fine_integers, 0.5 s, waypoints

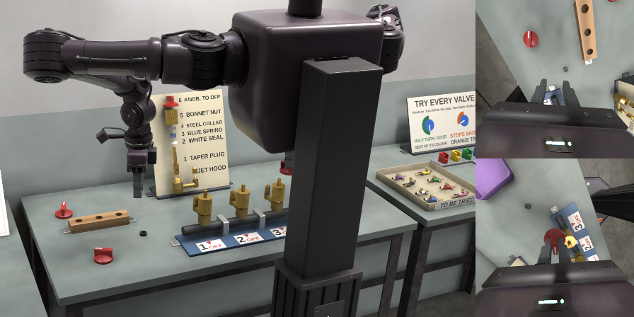R 286 -144 180, 1 0 -100, -91 41 -1, 12. L 301 284 156, 0 0 -100, 93 -38 0, 32. Base. Camera -1121 741 896, 82 -42 -40, -43 -90 6
28647,-14432,17980,-17017,26339,-63,1234,30135,28370,15583,26067,17528,-21,3204,0,0,0

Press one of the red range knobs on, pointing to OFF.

26484,-10492,18241,-22026,22338,23,0,30105,28428,15552,26070,17526,-27,3204,-11,0,-1
